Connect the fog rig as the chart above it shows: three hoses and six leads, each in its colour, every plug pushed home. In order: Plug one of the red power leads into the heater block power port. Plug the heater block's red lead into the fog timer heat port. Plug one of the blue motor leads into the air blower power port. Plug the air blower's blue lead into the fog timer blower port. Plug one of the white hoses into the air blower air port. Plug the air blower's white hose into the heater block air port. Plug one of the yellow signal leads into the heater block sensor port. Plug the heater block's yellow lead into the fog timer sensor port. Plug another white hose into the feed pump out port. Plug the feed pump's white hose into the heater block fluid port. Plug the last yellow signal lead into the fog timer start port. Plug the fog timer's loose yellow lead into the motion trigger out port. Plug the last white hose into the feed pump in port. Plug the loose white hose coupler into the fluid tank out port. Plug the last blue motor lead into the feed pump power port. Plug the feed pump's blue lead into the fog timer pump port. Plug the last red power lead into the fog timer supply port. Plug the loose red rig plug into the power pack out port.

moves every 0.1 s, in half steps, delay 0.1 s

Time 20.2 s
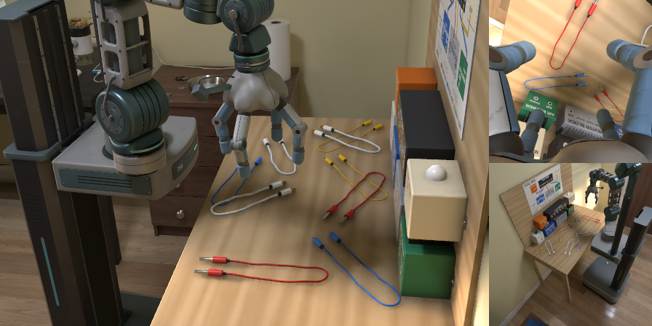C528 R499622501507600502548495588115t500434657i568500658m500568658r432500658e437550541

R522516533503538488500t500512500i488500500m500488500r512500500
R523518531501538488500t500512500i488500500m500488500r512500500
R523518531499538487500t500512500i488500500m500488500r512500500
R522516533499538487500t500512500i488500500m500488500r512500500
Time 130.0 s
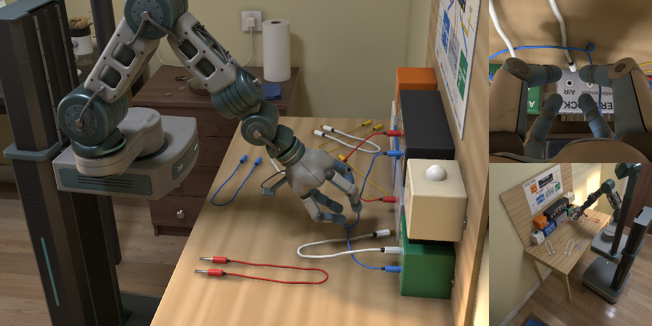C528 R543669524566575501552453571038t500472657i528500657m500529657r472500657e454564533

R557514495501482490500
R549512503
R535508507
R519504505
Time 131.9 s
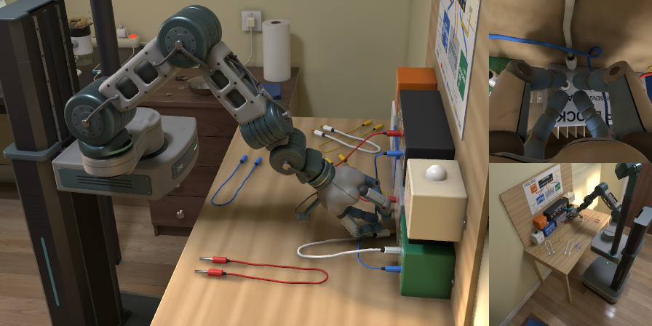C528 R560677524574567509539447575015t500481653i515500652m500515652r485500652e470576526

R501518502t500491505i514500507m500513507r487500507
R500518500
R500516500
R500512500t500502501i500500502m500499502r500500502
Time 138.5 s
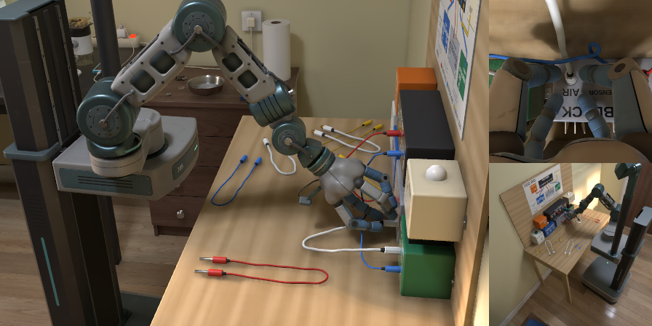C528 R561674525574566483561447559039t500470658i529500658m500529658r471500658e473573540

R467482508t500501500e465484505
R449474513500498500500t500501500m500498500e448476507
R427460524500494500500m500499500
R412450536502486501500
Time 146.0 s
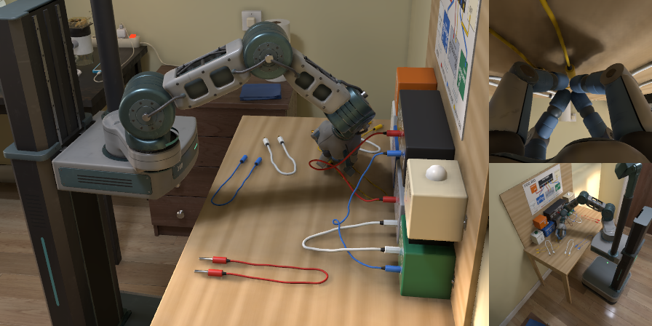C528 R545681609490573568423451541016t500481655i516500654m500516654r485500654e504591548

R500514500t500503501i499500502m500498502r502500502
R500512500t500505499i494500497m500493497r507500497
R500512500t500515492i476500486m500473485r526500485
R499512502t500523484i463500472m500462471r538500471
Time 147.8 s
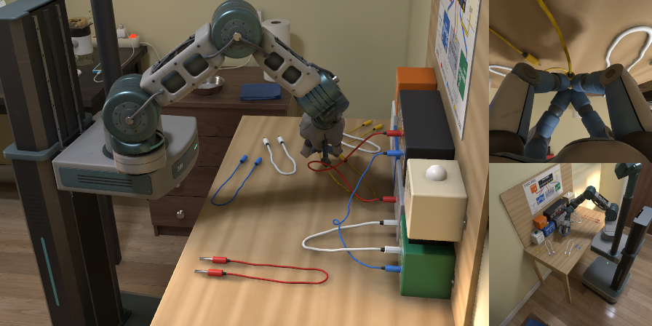C528 R535670603504574568433452557005t500485653i513500654m500510652r491500652e489578544

R442464445498556501500t500512493i479500486m500483488r517500489
R455474444498556501500t500515491i475500482m500479485r521500485
R464480443497556503500t500518489i471500478m500475481r524500482
R474488441497556503500t500520486i467500474m500472477r528500478e410468503
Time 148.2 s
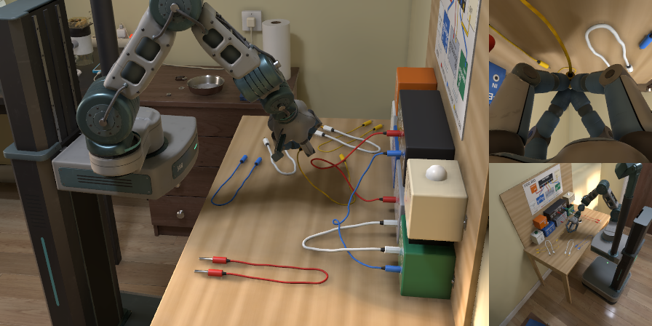C528 R524663591531575559462453580005t500485654i513500654m500509652r491500651e463563541

R483492440497556503500t500523484i464500470m500469473r531500474
R492496438497558503500
R502500436498558501500r530500474
R513506435498556501500
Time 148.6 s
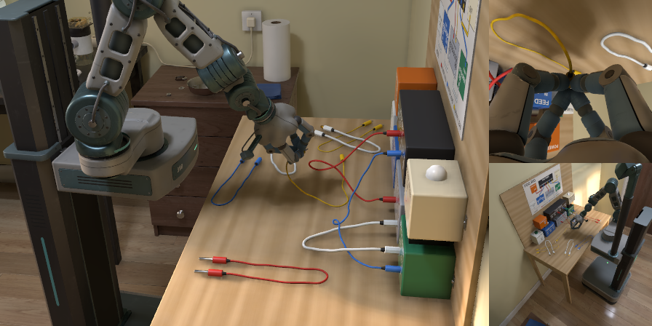C528 R522661577551576540500453589004t500486653i512500654m500509651r492500651e446557542

R522512433497556503500
R533516430499558504500
R546520429499558504500
R561524427497556503500e545524518
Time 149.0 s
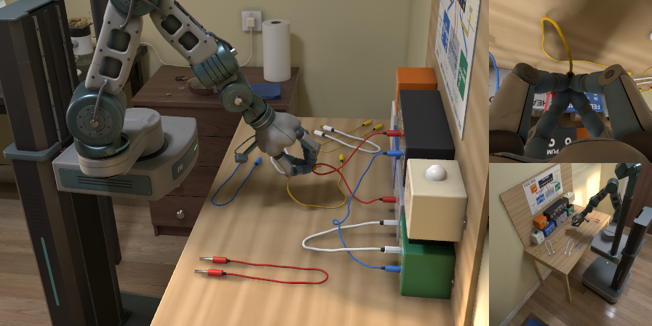C528 R527664562561577516537454581004t500486653i512500654m500509651r492500651e443556545

R573530426497554503500
R583534429498548501500
R590536435499538502500
R587534447499526502500
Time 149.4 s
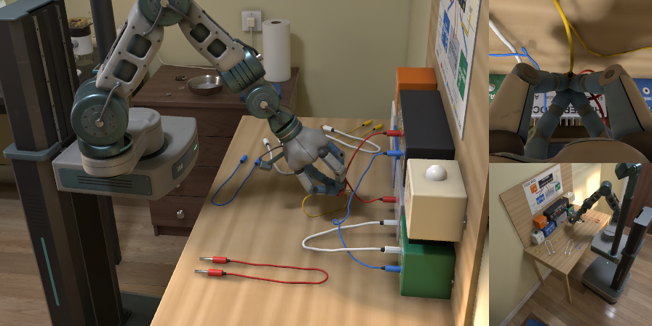C528 R543670546561579493565456562004t500486653i512500654m500509651r492500651e456562547

R577528459498518499500
R562522471
R546516483
R529510491500500500500t500522485i466500472m500470476r529500476
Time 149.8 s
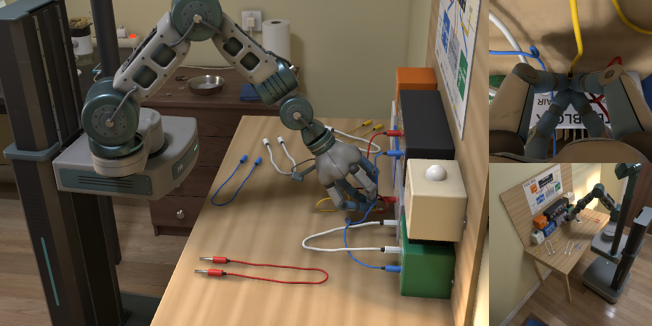C528 R558675537560579485571456555004t500486653i512500654m500509651r492500651e470569546

R517506498t500519488i469500477m500474480r525500481
R508502500t500515492i476500484m500481487r519500487
Rt500509496i483500490m500488493r511500493
Rt500508496i485500491m500489494r510500494
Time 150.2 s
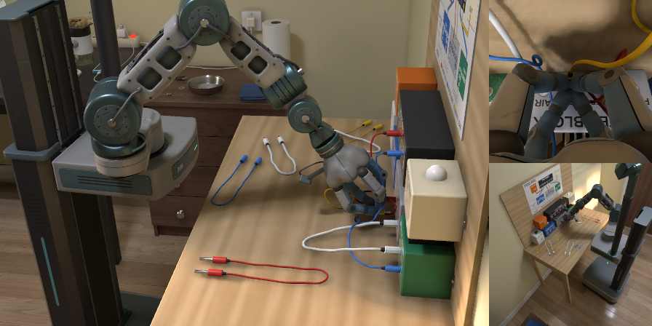C528 R561676537560579485571456555005t500485654i512500654m500509652r491500652e474571545

Rt500509496r511500494
hold
hold
R500502500499498502500
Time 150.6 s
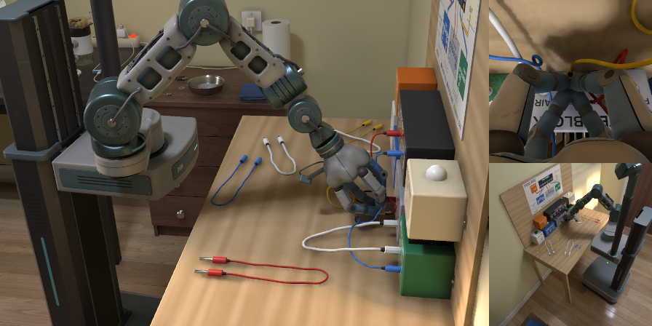C528 R561676537560579486571456555005t500485654i513500654m500510653r491500652e474571545

R504500501501490504500
R508498502500482506500
R508498500501484504500
R506500500
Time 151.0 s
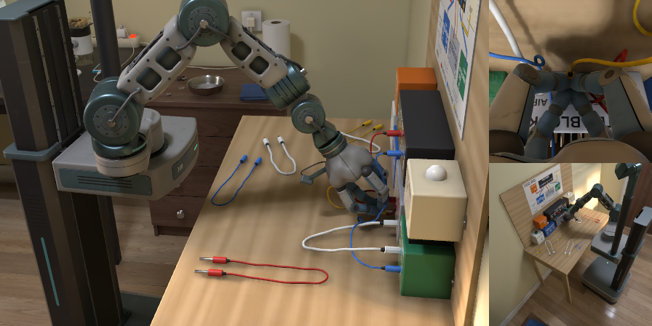C528 R562676537558581490568458561005t500485654i513500654m500510653r491500652e474571544

R513500497i484500491m500487493r512500493
R521500497e511512497
R520500495e509512496
R514498495t500513493i479500487m500482489r517500489e503506497
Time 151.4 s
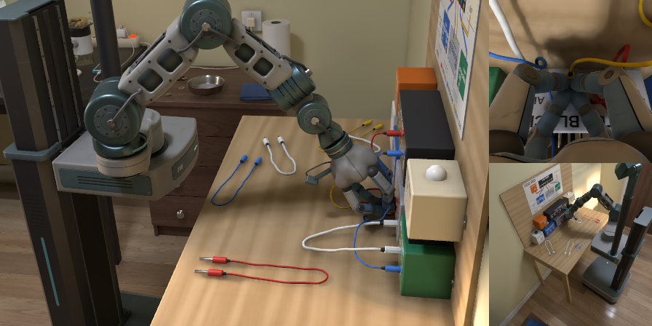C528 R565676537558581492567459562005t500485654i513500654m500510653r491500653e476572542

R512496495499502489500t500516491i474500483m500478485r521500486
R513496497496502476500t500519488i470500478m500474480r525500481
R511496497496500470500t500522486i467500474m500471477r529500478
R516494496495500465500t500524483i463500469m500468472r532500473
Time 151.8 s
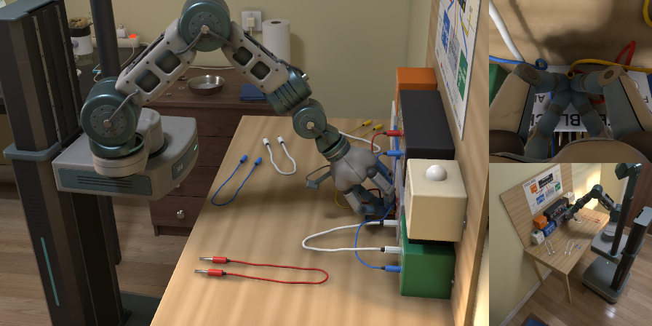C528 R566676536565575490563453562004t500485654i513500654m500509653r492500652e475574543

R519494497496500468500t500526482i462500467m500466470r533500471
R524492496497500474500
R526490495496500482500
hold
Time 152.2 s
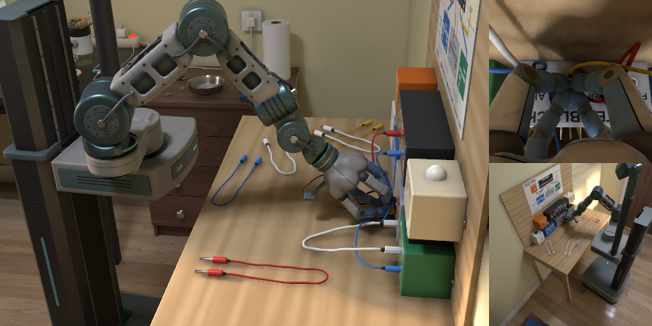C528 R565676536576564489555445563004t500486654i513500654m500509653r492500652e474576544

hold
hold
hold
R508498500t500525483i462500468m500467471r532500472
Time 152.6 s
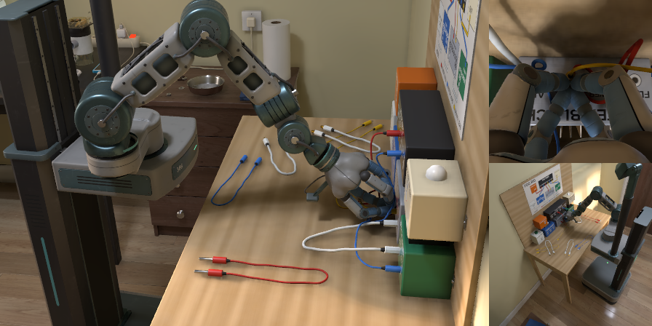C528 R567675536577563489554445564004t500486654i513500655m500509653r492500652e475577544

R500500500t500518489i471500479m500476482r523500483
R496502501t500503498i492500495m500497497r502500498
R493500502t500491503i510500502m500514504r485500505
R489500501t500489504i513500503m500516505r484500505
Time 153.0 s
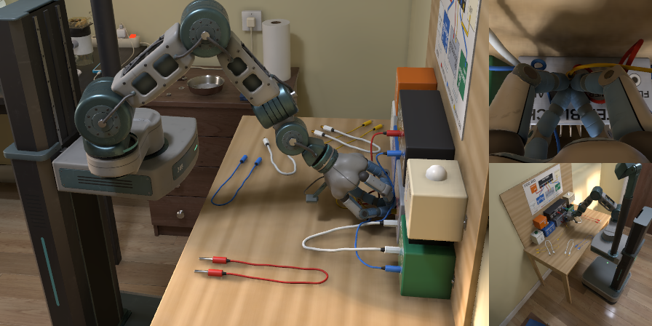C528 R566675536579561489553444564007t500485654i513500655m500510653r490500653e474577544

R485498502t500487504i516500504m500514504r485500504
R481490503t500488502i515500503m500510502r490500502
R476484504t500491500i512500501r494500501
R474484505t500498499i506500500
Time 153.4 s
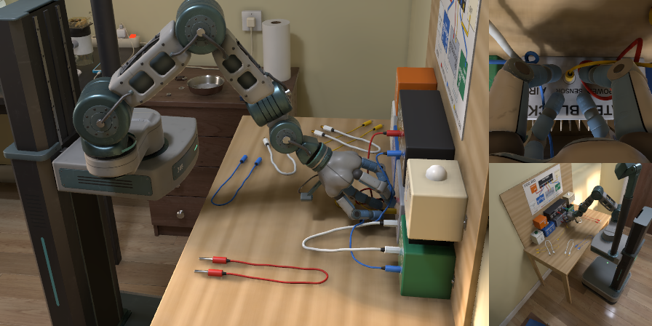C528 R563674537579560489552444564038t500470658i530500658m500526657r474500657e472575545

R467482508t500503499i498500499
R447472513
R425460524500496500500i496500500e429456510
R410450534500488500500t500501500e408450504
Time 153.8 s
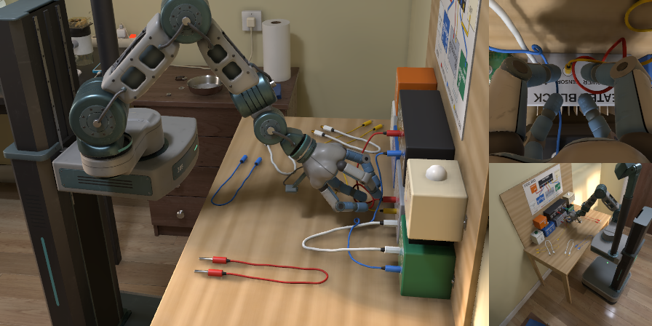C528 R553669539579560489552444564038t500471657i531500658m500528658r472500658e465570546

R404446543501482502500
R405446553501472502500i499500500
R411448563501462504500
R421454570500452506500
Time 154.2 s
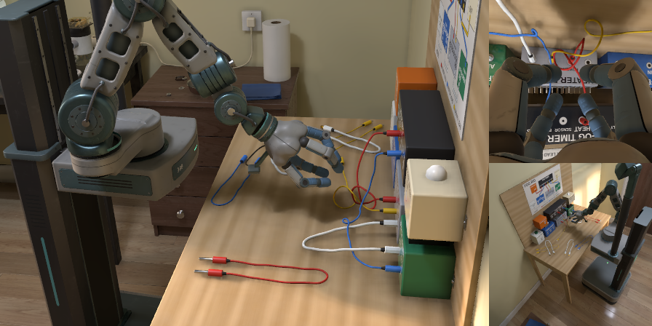C528 R533658549579561501542444571038t500471657i529500658m500528658r472500658e445559546

R432458575498444506500e424478484
R450464578499440504500e449492489
R465470576499440504500e483500487
R485482573501440504500e515506483
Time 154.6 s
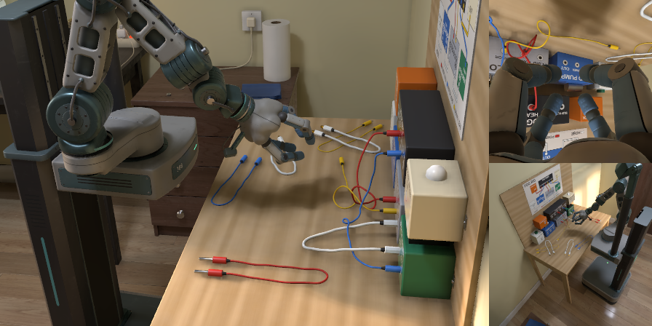C528 R520649566571564530514446583038t500471657i529500658m500528658r472500658e429553543

R495490571499440504500
R506498570499440504500
R519506569497440505500
R534516567497440503500
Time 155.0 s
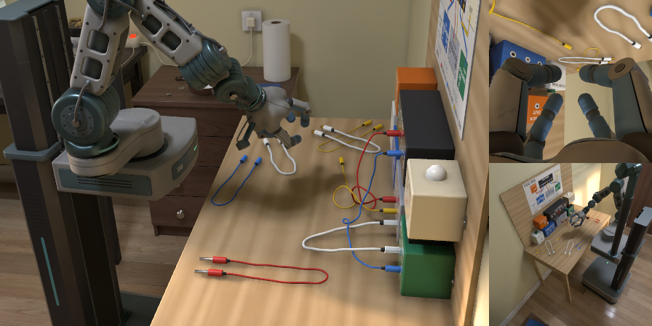C528 R519648581550567555479448583038t500471657i529500658m500528658r472500658e435555540

R545524566497442503500
R563538565498444501500
R580550563496448501500
R591562553498460501500
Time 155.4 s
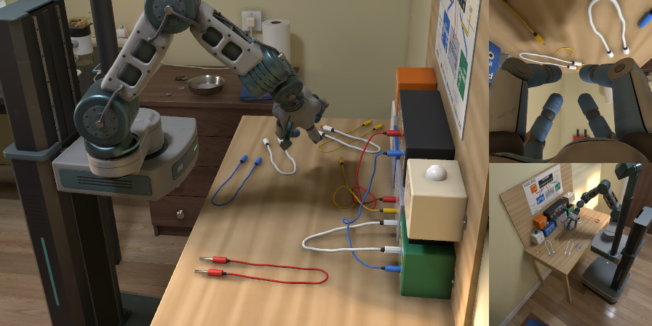C528 R529655596522570568448449568038t500471657i529500658m500528658r472500658e461563539

R592566541498474499500
R583562524499486498500
R567554512
R547536504
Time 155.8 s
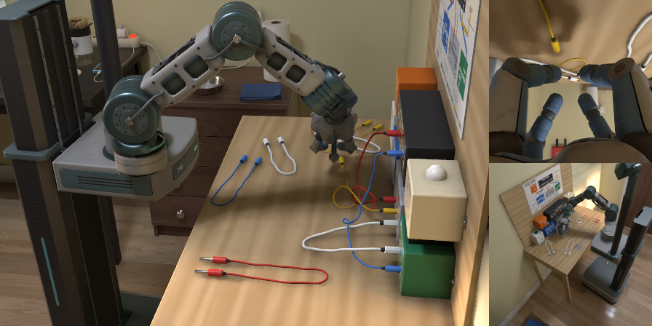C528 R547668603508571570436450558038t500471657i529500658m500528658r472500658e489579543

R527520501
R513508499
R504502499500502500500
R501500498
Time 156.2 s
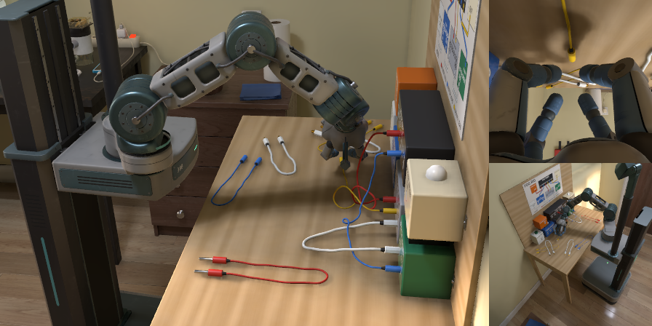C528 R552672604509571570436450559038t500471657i529500658m500528658r472500658e496584544

hold
R500502500t500504500i496500500m500496500r504500500
R500506506t500508497i487500495m500487495r513500495
R500514515502500501500t500503500i497500500m500497500r503500500
R499526520504500499500t500508497i486500494m500487494r514500494
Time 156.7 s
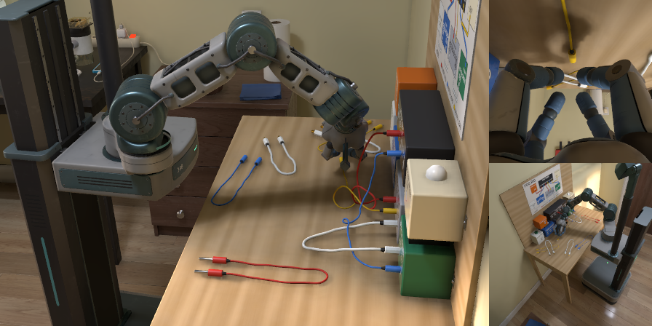C528 R552673604509571570437450559025t500477656i522500656m500521656r479500656e496584544

R499534520507502498500t500497501i503500501m500503501r497500501
R498530514t500498501i504500502m500505502r495500502
R500522506t500496502
R501520502i504500502
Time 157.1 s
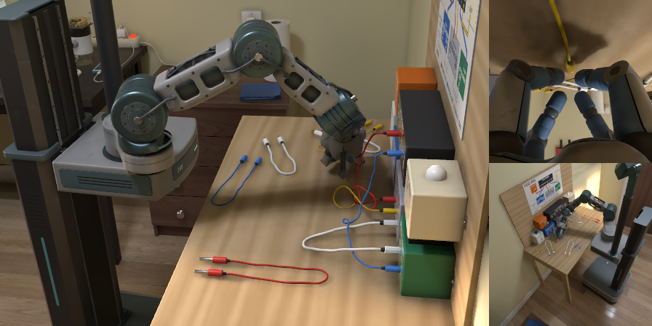C528 R552679608510568572437448557027t500476657i522500656m500522656r478500656e499589545

R500522500m500501501
R500518500
R501514498t500505500i494500500m500495500r505500500
R500514500t500506499i493500497m500491497r508500497
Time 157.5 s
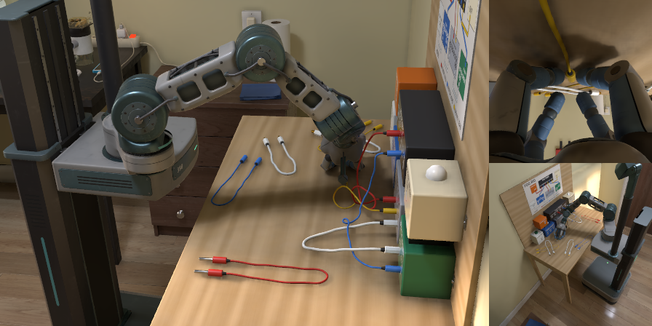C528 R553682608511568573436449557028t500477657i522500657m500524658r476500657e500591545

R498514499t500515492i476500486m500473485r527500485
R498512501t500523484i463500472m500461471r539500471
R498510501t500525482i461500468m500465470r535500471
Rm500470475r530500475
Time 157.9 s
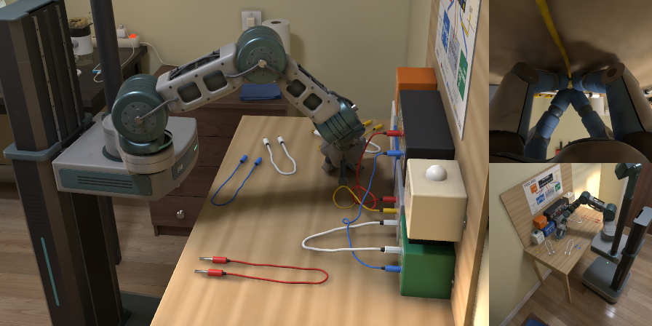C528 R553684608511568573436449557005t500485653i514500653m500508651r491500650e501592545

R500510500i464500471
Rt500522486
hold
hold
R498500501
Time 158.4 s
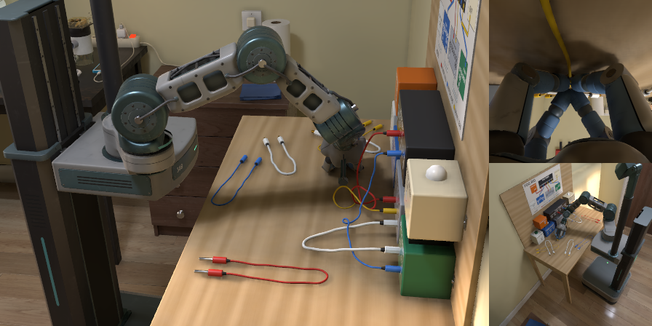C528 R553684608511568573436449557003t500486652i513500653m500508650r492500650e501592545

R498490501
R493480502
R486472498t500518489i469500477m500476482r524500482
R472456495500504500500t500514493i476500484m500482488r518500488
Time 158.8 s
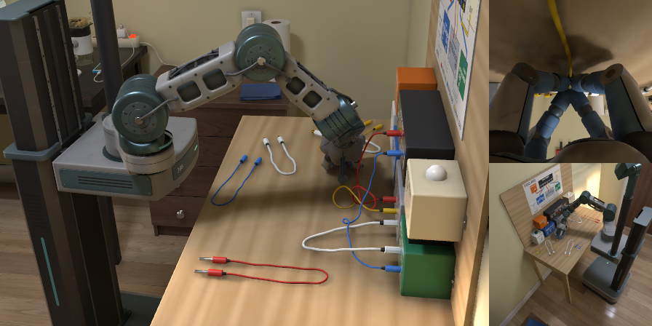C528 R552682608510568572437449558003t500486653i513500653m500508650r492500650e500590546

R462438488500512500500t500508496i483500490m500489494r511500494
R451422473499526502500t500507497i485500492m500491495r509500495e402422486
R445416458498538501500t500509496i483500490m500488493r512500493
R447420449498548501500t500512493i479500486m500483489r516500489
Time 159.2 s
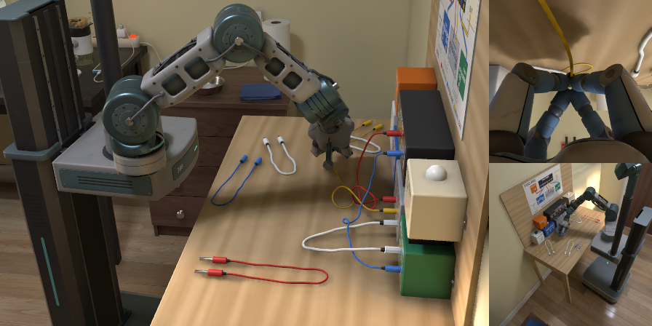C528 R545670605518568571443449564005t500485653i513500654m500509652r490500651e487578544

R455428444498552501500t500515491i475500482m500479486r521500486
R464438441497554503500t500518489i471500478m500476482r524500482
R471444438497556503500t500521486i467500474m500473478r527500478
R479452439497556503500t500523484i464500470m500469474r530500474
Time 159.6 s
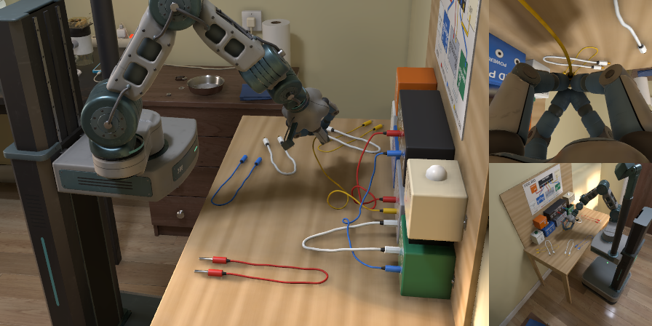C528 R535654593542570558471450581004t500485654i513500654m500509651r491500651e459561542

R485456438497556503500
R492460436497558505500m500470474
R499464435497558505500
R507468436497556503500
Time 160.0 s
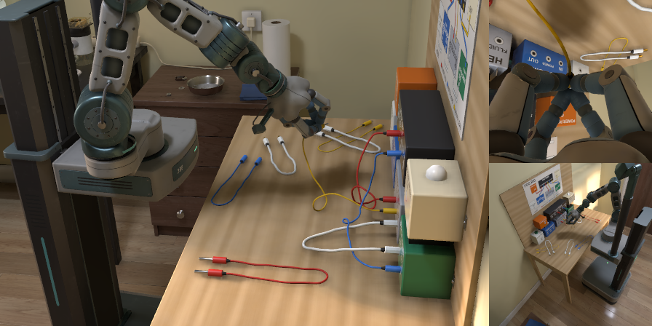C528 R532644579560572535509451587004t500485654i512500654m500508651r492500651e438553543

R516472432499556504500e476494512
R530476427498558506500
R542480426498558506500t500522486i467500473m500472477r528500478
R565490426499550504500t500522485i466500472m500472476r528500477
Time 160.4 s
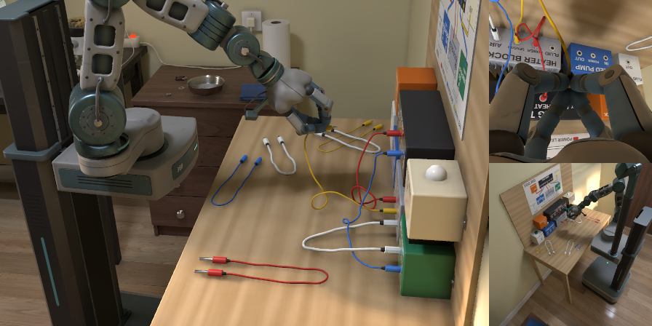C528 R535638563567574508545452575004t500485654i512500654m500508651r492500651e432552545

R581496429499542502500t500523484i464500470m500470474r530500475
R586504442498528501500
R583508460498516501500
R567508474
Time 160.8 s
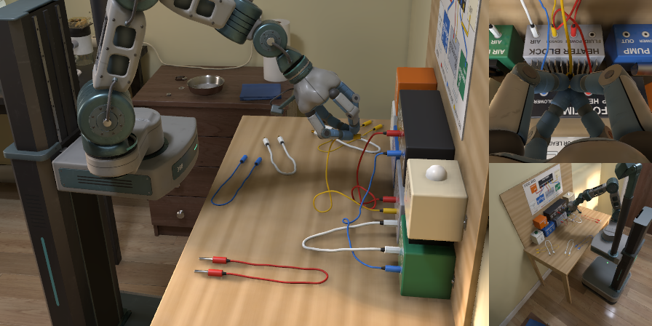C528 R550637548564576488566453558004t500485654i512500654m500508651r492500651e445555547

R549506486
R531506494
R519504497t500522486i467500473m500472477r528500478
Rt500517490i473500480m500478484r521500484
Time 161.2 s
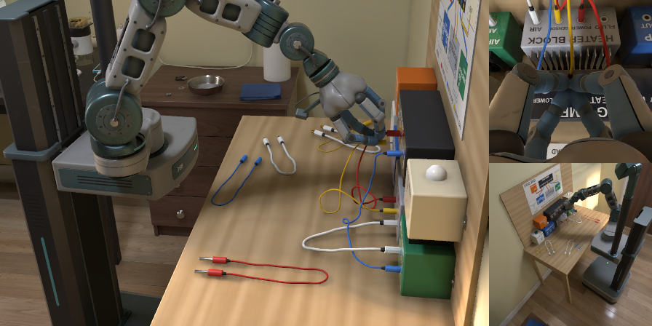C528 R561638544563576485568454557004t500485654i512500654m500508651r492500651e455557547

Rt500512493i480500486m500485490r515500490
Rt500507497i486500492m500491495r509500495
Rt500507496
R502502501500498500500m500490494
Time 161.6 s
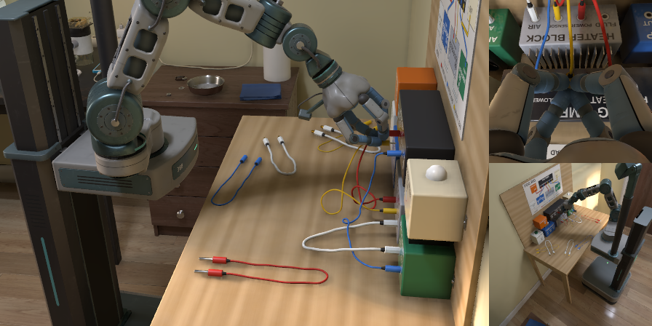C528 R562638544564576485568454557005t500485654i513500654m500509652r491500652e456558547

R503502503501490502500
R507504504501482504500
R506502502501484504500
R506500502
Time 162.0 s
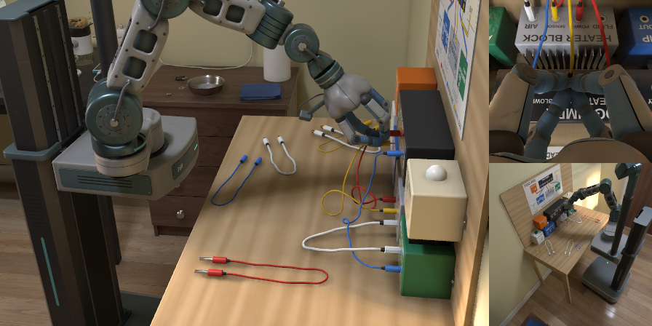C528 R563639545563577490565455561006t500485654i513500654m500510652r491500652e457558545

R515500500
R521500497
R518498494
R512496495499500498500
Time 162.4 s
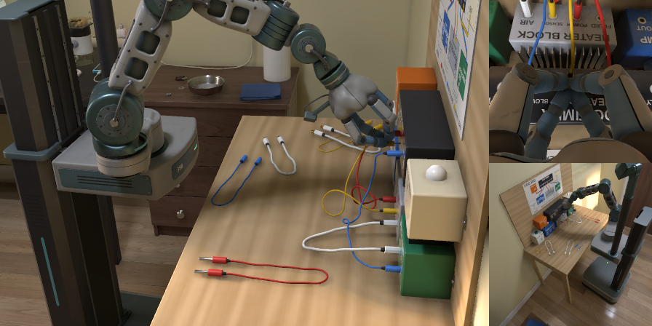C528 R565639545563578492563455563006t500485654i513500654m500510652r490500652e459559545

R512494495499500489500t500511494i481500487m500485490r514500490
R513496497499502481500t500515492i477500484m500481487r519500487
R511496497497502474500t500518490i473500480m500477483r523500483
R514496495497500472500t500521487i469500476m500474479r526500480
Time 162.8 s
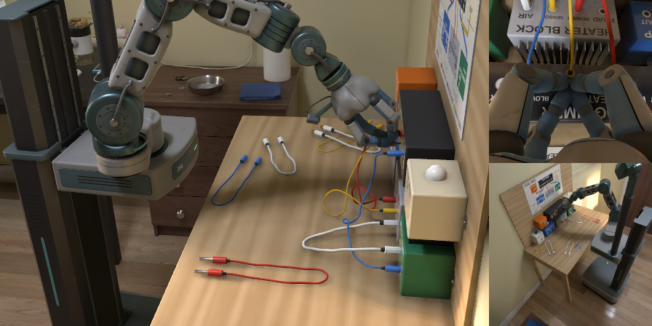C528 R567638544567574492561452563006t500484654i513500654m500509652r491500652e459559545

R514496495497500474500t500523485i466500472m500471475r529500476
R518494494497500479500t500525483i464500469m500469473r530500474e497514503
Re498510501
hold
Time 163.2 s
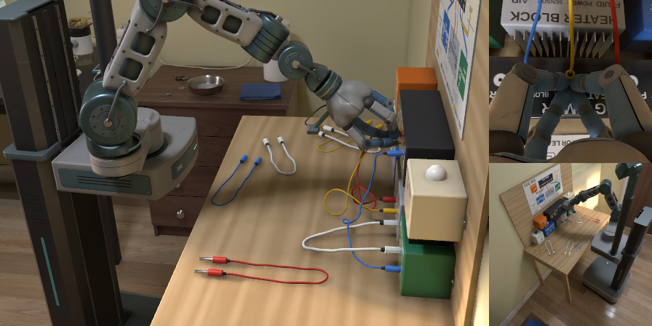C528 R568638544577563490553445565005t500484654i512500654m500509651r492500651e457560546

hold
hold
R509496498499502496500
hold
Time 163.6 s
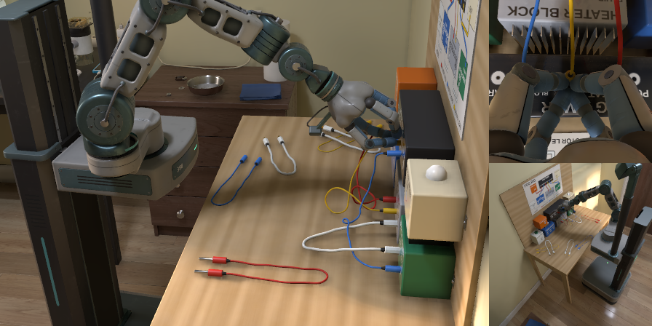C528 R569638544578561491552444565005t500484654i512500654m500509651r492500651e457560546

R507496498t500524483i465500470m500470474
R501500498t500517490i474500481m500479484r521500485
R494502500t500503499i494500496m500498499r501500499
R489502501t500493503i510500503m500514505r486500505
